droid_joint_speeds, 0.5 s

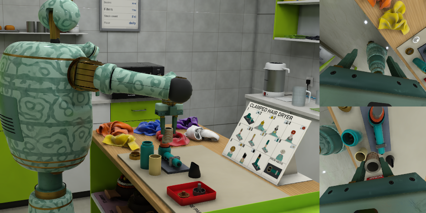R joints 83 54 -87 112 -131 107 -47, 421 -252 191, -2 -1 -100, 94 -34 -1, 40. L joints 106 63 -97 123 134 -111 111, 376 270 287, -1 0 -100, 26 -96 0, 86. Torso joints 424. Base. Camera -750 -1437 647, 67 71 -21, 73 -68 3

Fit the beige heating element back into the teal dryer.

[0.10, -0.68, -0.02, -0.68, 0.02, 0.06, -0.03, 0.68, 0.00, 0.00, 0.00, 0.00, 0.00, 0.00, 0.00, 0.22, 0.000, 0.000, 0.000, 0.000]
